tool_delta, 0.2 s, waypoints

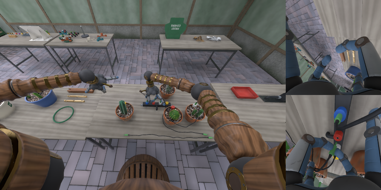R 121 790 571, 26 93 -26, 69 1 72, 8, tips 0 -13 162, 124 0 174, 2 14 162, -116 0 177. L -352 589 594, -11 81 57, 45 55 -70, 25, tips 0 22 163, 144 0 159, 0 -23 163, -140 0 163. Base. Camera 888, 0 78 63, 100 0 0

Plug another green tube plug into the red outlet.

R505500513499501500492t500517485i506500496m498474477r500500500 L500500500500500500501t500500500i502500498m500500500r495500495 B500500500
